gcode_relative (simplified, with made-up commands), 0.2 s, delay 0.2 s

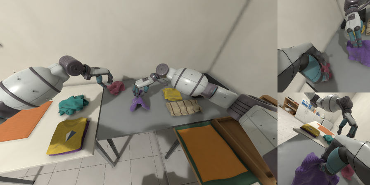R 711 -95 927, 1 28 -96, 2 96 28, 4, tips 23 38 154, 30 61 155, 10 63 156. L 788 116 1007, 13 -12 -98, -70 69 -18, 25, tips 22 -35 153, 30 -81 154, 6 -80 154. Base. Head -10 42. Camera 213 -14 1414, 73 -13 -67, -17 -98 0

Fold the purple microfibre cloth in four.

T1 G91 G1 X3.4 Y-2.1 Z14.3 A3.7 B-0.2 C-2.0 S0.0
T2 G91 G1 X0.0 Y0.0 Z0.0 A0.0 B0.0 C0.0 S24.5
